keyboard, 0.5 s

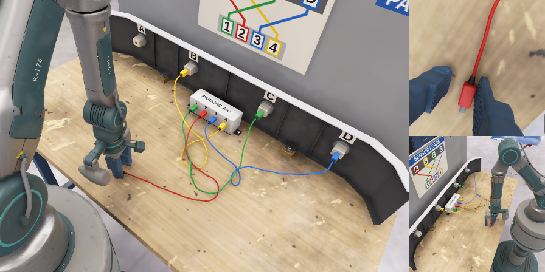R -187 762 514, 0 100 1, -31 1 -95, 33. Base. Camera 1594, 6 75 66, 100 -9 0

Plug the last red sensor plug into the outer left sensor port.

> d1 f2 w1 x33
